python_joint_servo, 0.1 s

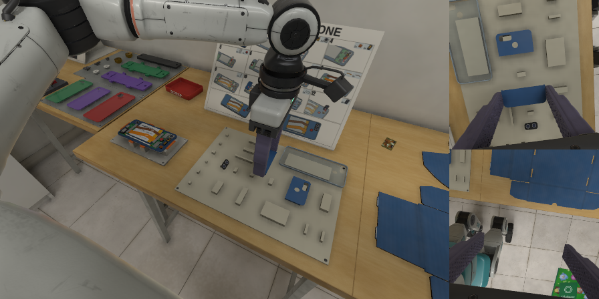R joints 170 58 -122 107 -41 115 -132, 279 -304 1199, 0 0 -100, 0 -100 0, 128. L joints 105 29 -100 97 103 -86 -23, 462 106 937, 1 -1 -100, -100 -1 -1, 69. Torso joints 316. Base. Head 28 46. Camera 141 38 1286, 61 33 -72, 47 -88 0
right.servo_j([2.959, 1.005, -2.136, 1.862, -0.722, 2.011, -2.297])
right.gripper.move(0.128)
left.servo_j([1.832, 0.509, -1.737, 1.693, 1.789, -1.499, -0.406])
left.gripper.move(0.069)
torso.move(0.316)
base.move(0.000, 0.000, 0.000)
head.move(0.489, 0.801)

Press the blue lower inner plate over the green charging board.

right.servo_j([2.959, 1.005, -2.136, 1.863, -0.723, 2.011, -2.297])
left.servo_j([1.838, 0.662, -1.746, 1.761, 1.774, -1.522, -0.487])
left.gripper.move(0.059)
